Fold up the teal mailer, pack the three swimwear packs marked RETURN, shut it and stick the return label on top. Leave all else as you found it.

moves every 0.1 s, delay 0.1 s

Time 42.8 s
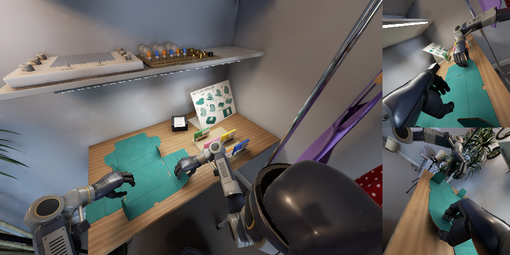C540 R492659335467594493408466480027t516526624i521567625m504568625r488568622l472570609e548638275 L436638309521594527442534426026t515474624i521433626m504433625r488432622l472430609e445638225

Rt500502500
L500499499
hold
hold
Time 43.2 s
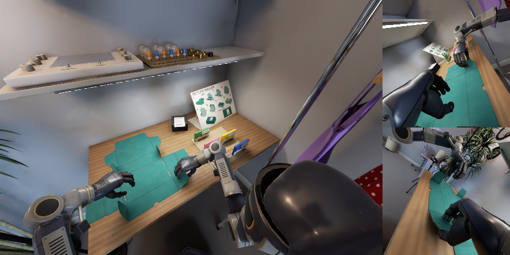C540 R492659335467594493408466480026t516527625i521567625m504568625r488568622l472570609e548639276 L436637309521594527443534426026t515474624i521433626m504433625r488432622l472430609e445638225

Rt499501500 L498502516497495503500t500502500i500498500m500498500r500498500l500498500e500497514
Rm500498501 L495504532493490505500t500510500i500490500m500490500r500490500l500490500
L495508535491489505500t500518500i500482500m500485501r500486500l500482500
L494514530490489506500m500485500r500488500
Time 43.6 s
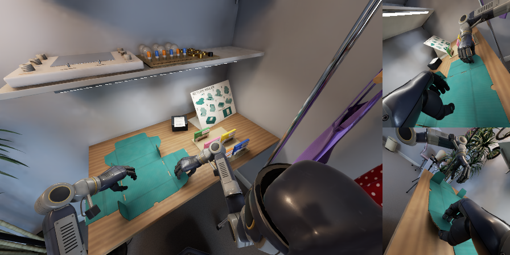C540 R492659335467594493408466480026t515526625i521567625m504567626r488568622l472570609e548639276 L434639318514597522448526418038t515479624i521426626m504427625r488426622l472424610e444636231

L495523523490489506500r500490500
L495530517490489506500
Rt500502499m499499499 L495534514490490505500r500497500
R500499499 L495535513490491505500
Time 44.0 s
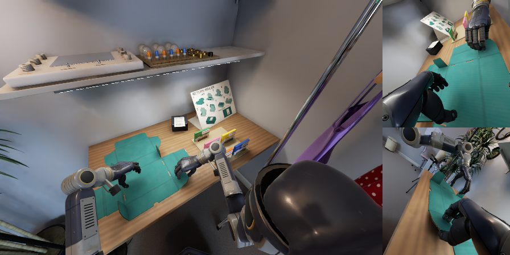C540 R492659335467594493408466480026t515526625i521567625m504567626r488568622l472570609e548639276 L432648327505599509459510409062t515492624i521415626m504415625r488415622l472412609e443634237

R499495500 L497531508493494504500
R498491500500499500500 L499525502497497502500
R496488498m501500500 L500519498499499501500
R494487496t500499500 L500518496498500501500
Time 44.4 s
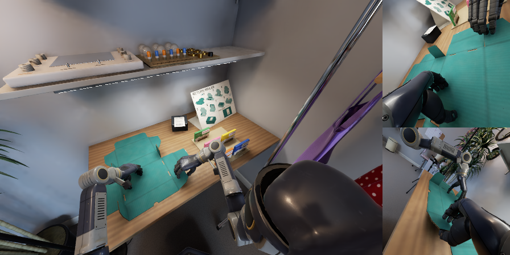C540 R491656335467594493408466479025t515527624i521567625m503567625r488568622l472570609e548638277 L430661331500600500468500405062t515492624i521416625m504416625r488414622l472412609e443633239

R490486494
R485484492 L499518497i500498500
R477485487t501500501 Li500497500m500498501
R469488481
